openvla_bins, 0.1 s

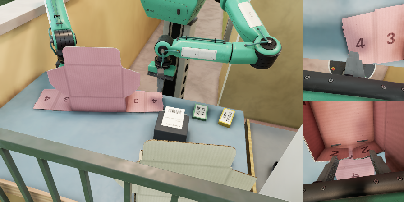R -343 -64 1010, -7 80 60, 5 60 -80, 70. L 38 -52 1051, -6 78 62, -95 -24 21, 0. Base. Camera 1461, 6 -78 -62

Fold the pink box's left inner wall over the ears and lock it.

128 128 128 128 128 128 167 134 134 131 129 117 119 0 128 128 128
